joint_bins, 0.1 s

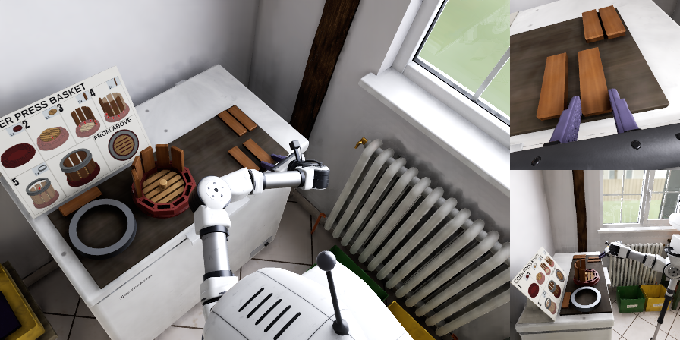R joints 18 99 107 90 132 99 -117, 699 -459 29, 83 12 -55, 14 -99 0, 37. Torso joints 569. Base. Camera 109 158 1167, 42 -40 -82, -57 -82 11

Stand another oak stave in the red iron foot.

128 129 127 129 127 129 129 60 128 128 128 128
